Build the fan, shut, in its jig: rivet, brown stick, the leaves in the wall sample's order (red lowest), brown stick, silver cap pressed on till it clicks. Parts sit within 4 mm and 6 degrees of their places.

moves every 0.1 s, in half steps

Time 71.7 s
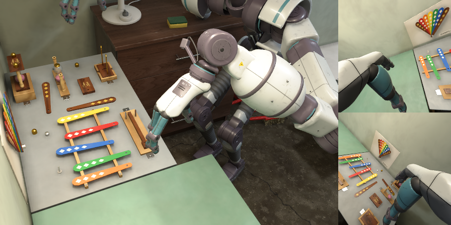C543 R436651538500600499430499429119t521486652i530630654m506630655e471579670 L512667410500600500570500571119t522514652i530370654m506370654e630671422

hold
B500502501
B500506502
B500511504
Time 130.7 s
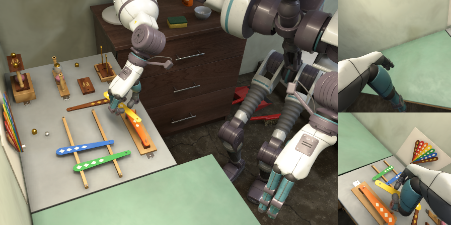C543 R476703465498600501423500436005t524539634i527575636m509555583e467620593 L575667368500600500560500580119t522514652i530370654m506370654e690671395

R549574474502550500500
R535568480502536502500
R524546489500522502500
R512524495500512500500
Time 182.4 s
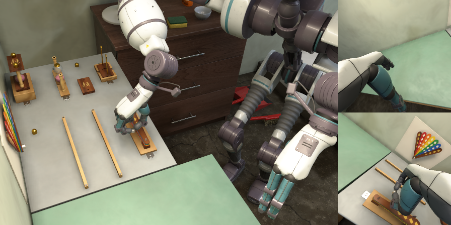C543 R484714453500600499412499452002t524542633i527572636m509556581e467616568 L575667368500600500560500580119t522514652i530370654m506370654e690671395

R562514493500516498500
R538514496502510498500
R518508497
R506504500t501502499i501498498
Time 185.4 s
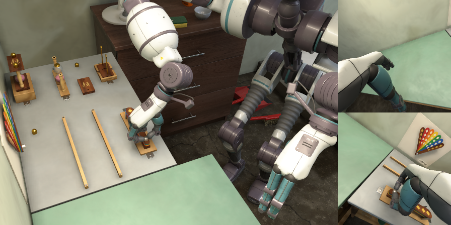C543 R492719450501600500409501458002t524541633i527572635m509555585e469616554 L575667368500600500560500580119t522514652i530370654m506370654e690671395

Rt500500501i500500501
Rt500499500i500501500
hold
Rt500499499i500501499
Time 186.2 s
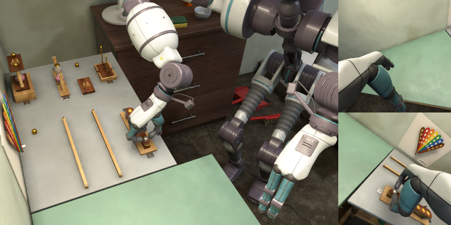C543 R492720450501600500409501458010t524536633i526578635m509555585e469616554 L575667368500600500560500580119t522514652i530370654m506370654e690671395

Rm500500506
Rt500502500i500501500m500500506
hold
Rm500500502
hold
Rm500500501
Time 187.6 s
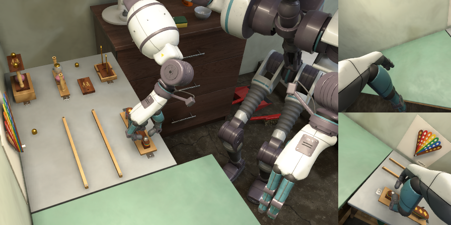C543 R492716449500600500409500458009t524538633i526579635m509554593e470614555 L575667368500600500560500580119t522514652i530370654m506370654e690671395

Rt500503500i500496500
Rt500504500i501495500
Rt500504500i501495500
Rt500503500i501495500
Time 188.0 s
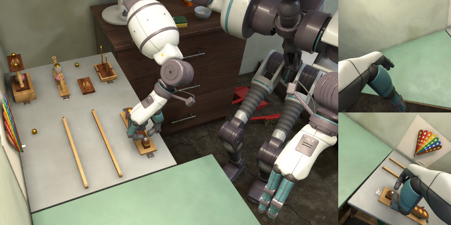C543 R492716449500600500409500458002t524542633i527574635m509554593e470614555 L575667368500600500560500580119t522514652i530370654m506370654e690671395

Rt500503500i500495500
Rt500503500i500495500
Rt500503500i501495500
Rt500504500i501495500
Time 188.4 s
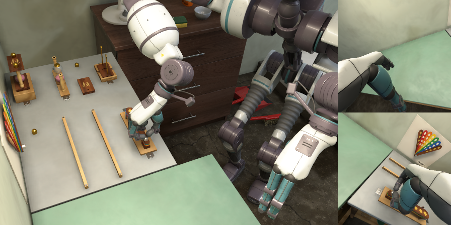C543 R492716449500600500409500458000t524545633i528567636m509554593e470614555 L575667368500600500560500580119t522514652i530370654m506370654e690671395

Rt500504500
Rt500504500
Rt500505500
Rt500502498i500497498
Rm500500497
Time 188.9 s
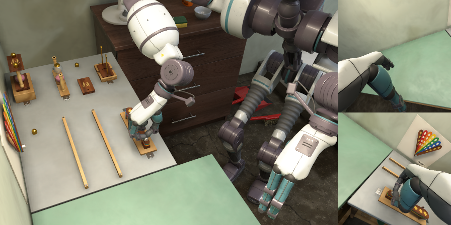C543 R492716449500600500409500458000t524549634i528566636m509554593e470614555 L575667368500600500560500580119t522514652i530370654m506370654e690671395

Rt500501498m500499496
Ri500498499m500500496
R500502500m500500496
R500504500e496510500
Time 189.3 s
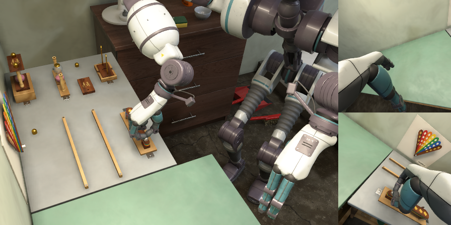C543 R492716449500600500409500458000t524548633i528565635m509554588e470614555 L575667368500600500560500580119t522514652i530370654m506370654e690671395

R500508500m500500498
R500510500
R500514500
R500518502t502509496i502492496
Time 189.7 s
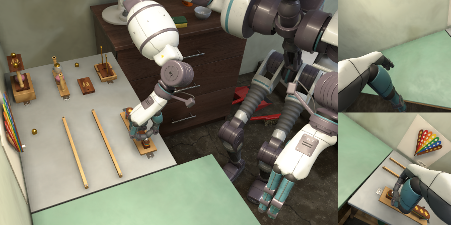C543 R492717449500600499409499458000t524548632i528564634m509554586e469615555 L575667368500600500560500580119t522514652i530370654m506370654e690671395

R500522502t503516492i503486492m500500499
R500524502t503520489i503482489m500500497
R500526502m500500496
R498528502i503483490m500500496
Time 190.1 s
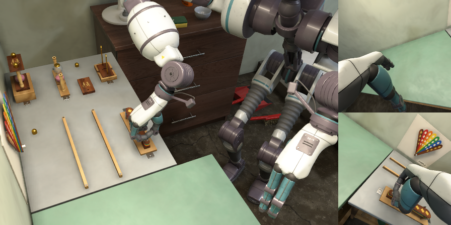C543 R493718449500600499409499458000t524549631i529563633m509555584e469616554 L575667368500600500560500580119t522514652i530370654m506370654e690671395

R498530502t504519490m500500497
Rm500501497
hold
hold
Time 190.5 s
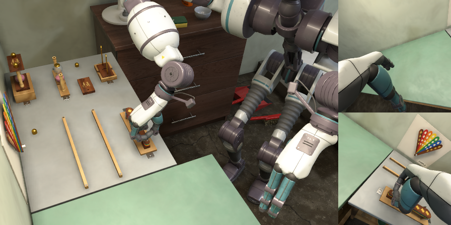C543 R493718449500600498409499458000t524549631i529563633m509555579e469616554 L575667368500600500560500580119t522514652i530370654m506370654e690671395

R498522502
R498512502t504519491i503484491
R498492502t503506507i499496507m500500503
R498474502t500473522i494534523m500498508
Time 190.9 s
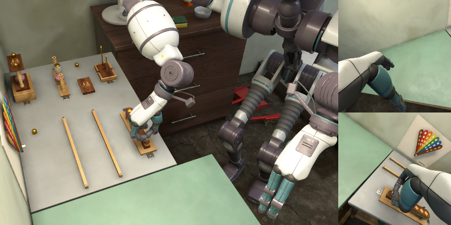C543 R493716449500600499409500457000t523549637i527563639m509555581e469615555 L575667368500600500560500580119t522514652i530370654m506370654e691671395

R494460508t496444519i493562518m500499509
R489458515t497438509i495559508
R481464523t499457498i500530497m500501507
R475466529t501484497i501511497
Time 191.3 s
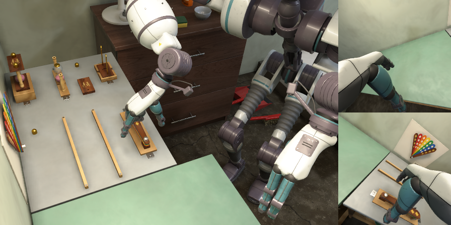C543 R490708453500600500409500457083t522487652i522626654m509554591e470611561 L575667368500600500560500580119t522514652i530370654m506370654e690671395

R472468537t500497500
R470468541e495504564
R472470539e495508562
R477476531
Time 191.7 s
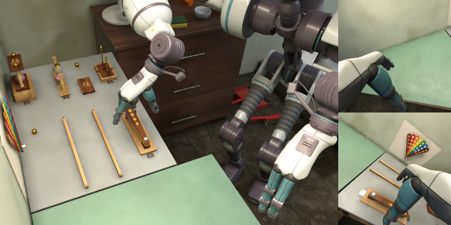C543 R484701461500600499409500457086t521486652i522630652m509555593e469612575 L575667368500600500560500580119t522514652i530370654m506370654e690671395

R483484521
R491490512
hold
hold
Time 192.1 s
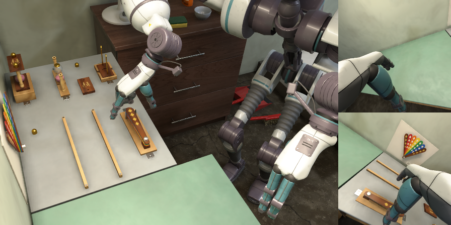C543 R482699464500600499409500457086t521486652i522630652m509555593e469612580 L575667368500600500560500580119t522514652i530370654m506370654e690671395

hold
hold
hold
hold
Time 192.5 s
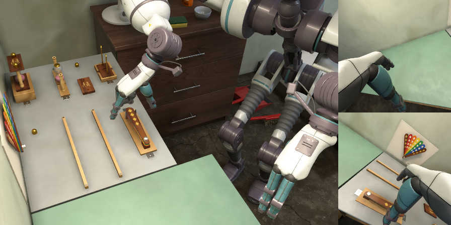C543 R482699464500600500409500458086t521486652i522630652m509555593e469612580 L575667368500600500560500580119t522514652i530370654m506370654e690671395

hold
hold
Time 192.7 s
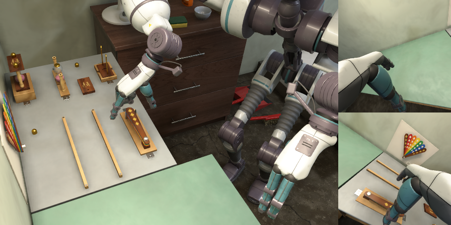C543 R482699464500600500409500458086t521486652i522630652m509555593e469612580 L575667368500600500560500580119t522514652i530370654m506370654e690671395

hold
hold
hold
hold
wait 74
done
